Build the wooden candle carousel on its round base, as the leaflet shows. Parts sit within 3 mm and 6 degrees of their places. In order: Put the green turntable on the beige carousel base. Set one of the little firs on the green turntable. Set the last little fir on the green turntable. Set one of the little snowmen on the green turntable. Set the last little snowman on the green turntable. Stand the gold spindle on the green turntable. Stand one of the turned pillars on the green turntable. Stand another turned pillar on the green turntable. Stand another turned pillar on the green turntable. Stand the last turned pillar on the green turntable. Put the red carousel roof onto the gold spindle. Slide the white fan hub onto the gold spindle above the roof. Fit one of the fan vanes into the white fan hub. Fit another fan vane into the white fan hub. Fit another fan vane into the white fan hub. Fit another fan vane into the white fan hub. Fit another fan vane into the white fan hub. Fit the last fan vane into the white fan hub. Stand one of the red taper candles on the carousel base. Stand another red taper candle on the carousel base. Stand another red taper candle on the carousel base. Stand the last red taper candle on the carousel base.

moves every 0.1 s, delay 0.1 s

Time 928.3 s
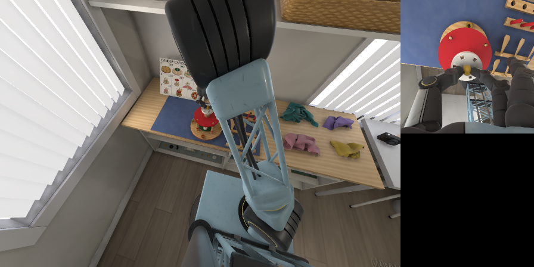C559 R512660398506600499599494487014t500480675i530594677m500517678r470597676e506523305

R500505500
R500505500
R500505500
R501505500
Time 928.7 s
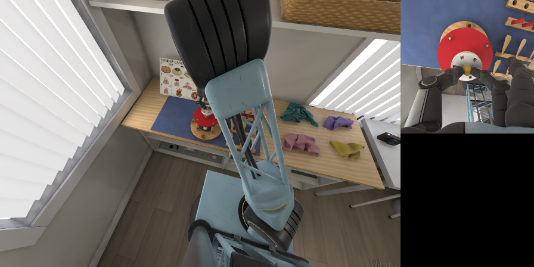C559 R512663398506600499599494487014t500480675i530594677m500517678r470597676e506524307

R501505499
R500503499
hold
R500500500
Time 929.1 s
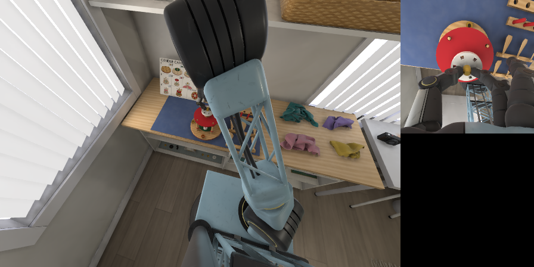C559 R512664398506600500599494487014t500480675i530594677m500517677r470597676e505524307

hold
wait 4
R500499500t500508497m500488496
Rt500501500m500499500
Rt500499500m500500499
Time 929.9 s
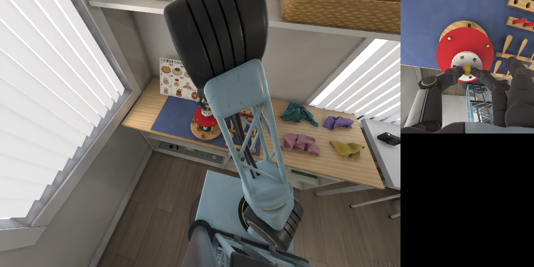C559 R512664398506600499599494487015t500480676i530594677m500518678r470597676e505524307

Rm500500499
Rt500499500m500500499
R500499500t500499500
R500496500t500496500m500504500
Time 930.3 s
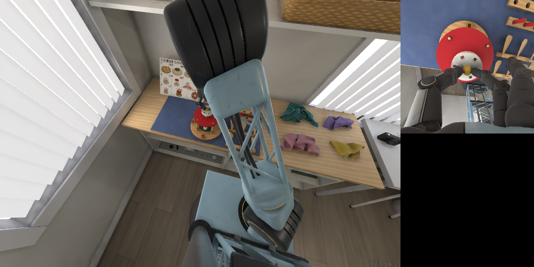C559 R512664398506600499599494487018t500478676i530594677m500519678r470597676e505524307

R501491500t500493499i500515492m500507500r500513492
R503484499t500495500i500517491r500517490
R507480498i500517490m500503500r500516490
R519482496500502500500i500516489r500515489
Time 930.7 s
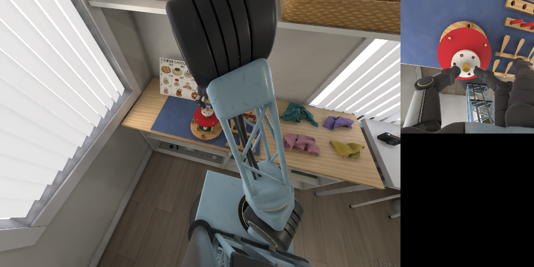C559 R513658398506600500599494488030t500472676i530610668m500526678r470612667e508521304

R534490494500503499500i500513490r500512491
R548502491500504499500i500509492
R555512489500505499500r500504496
R557522489499505499500i500505496
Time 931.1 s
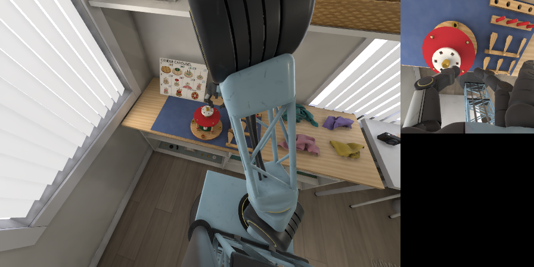C559 R532658394507600499598493482030t500472676i530620661m500526678r470623658e515518304

R554529490499504499500i500503497
R548538491500504499500r500501499
R541544492500504499500i500505496
R531551494i500503497
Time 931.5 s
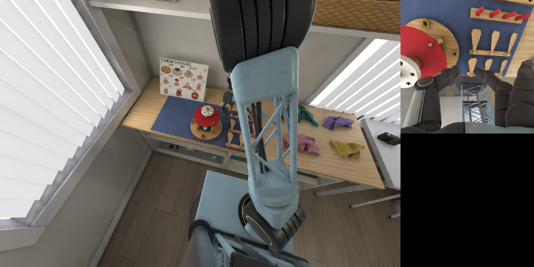C559 R553674390507600498597493476030t500472676i530619662m500526678r470624657e520522315

R522556496500502499500
R513558497i500505496
R507556498i500505496
R503547499
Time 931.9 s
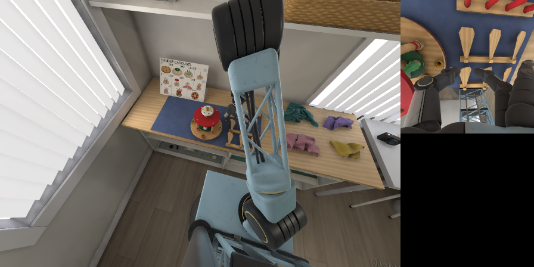C559 R560698389508600497596491474030t500472676i530622660m500526678r470624657e522535332

R501535499i500503497
R499522499
R499513500
R500506500
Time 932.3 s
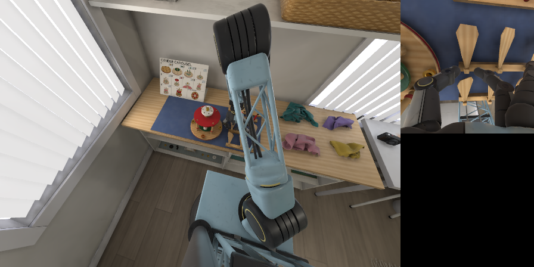C559 R560710389508600498596491474030t500472676i530624657m500526678r470624657e524542340

hold
R500499500
hold
Rt500502500
R500500500t500505500m500496500
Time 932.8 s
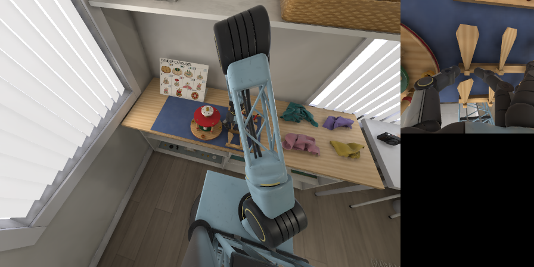C559 R560710389508600498596491474030t500472676i530625657m500526678r470624657e524542340

R500501500
Rt500505500m500496500
Rt500505500m500496500
Rt500505500m500496500
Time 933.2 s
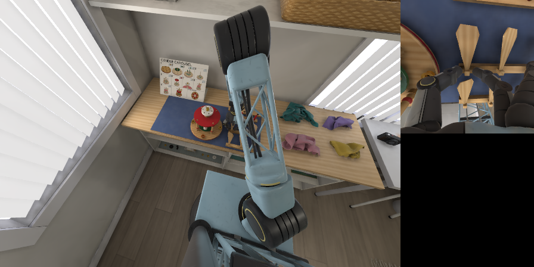C559 R560710389508600498596492474020t500478676i530625657m500521678r470624657e524542340

Rt500505500m500496500
Rt500505500m500496500
Rt500505500m500496500
Rt500505500m500496500
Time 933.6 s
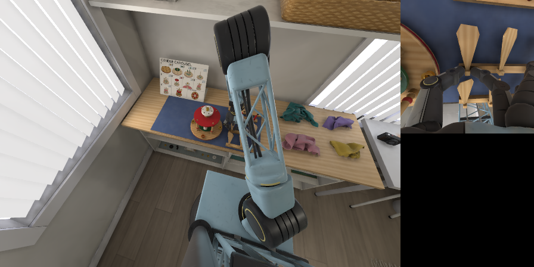C559 R560710389508600498596492474010t500483676i530625657m500516678r470624657e524542340

Rt500501500m500499500
Rt500503498i500498502m500495498r500498502
Rt500507496i500493506m500489495r500495504
Rt500509496i500493506m500486494r500493506
R500499500i500492506r500492506
R500492500t500509497i500492506r500492506
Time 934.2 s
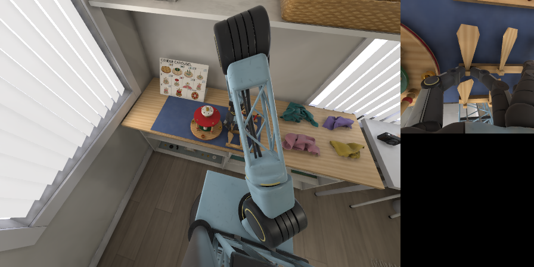C559 R560710389508600498596492474007t500484675i530618662m500515677r470619661e524542340

R500483500i500492506r500492506e495490489
R499471500i500492505r500492505e493484481
R498461501500501500500i500492505r500492505e491479475
R492450504500503500500i500492505r500492505
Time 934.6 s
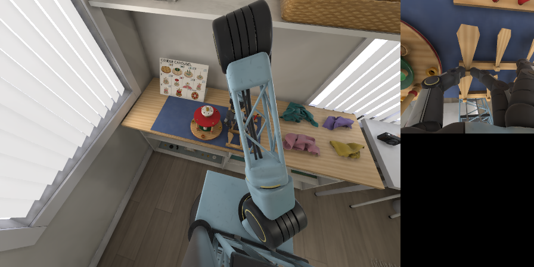C559 R559701389508600498596492474007t500485675i530608669m500515677r470609668e522535332

R484445507500506500500i500492505r500492505
R474446511500509499500i500493504r500492504
R466451514500512499500i500496502r500492504
R459456517500515500500
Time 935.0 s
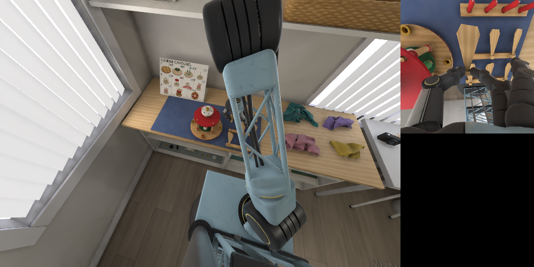C559 R551678393508600498593492464007t500485676i530600675m500515677r470599674e514526317

R456460519500516500500
R453464519500517499500i500498500r500498501
R451469518500517499500
R455479514500515500500i500497501
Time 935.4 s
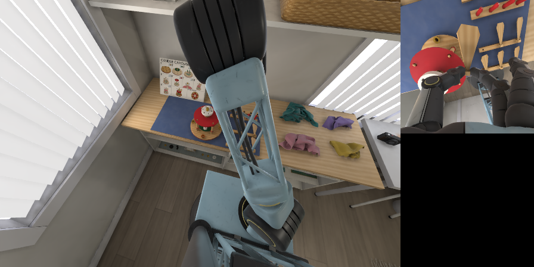C559 R532661400508600497581492442007t500485676i530597675m500515677r470595676e504526309

R463489511500512500500
R476499507500508500500
R488507503500504500500
R496507502
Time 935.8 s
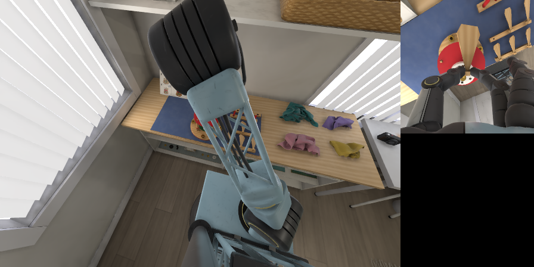C559 R518658404508600496571491430007t500485676i530595676m500515677r470595676e498530309

R499505501
hold
hold
hold
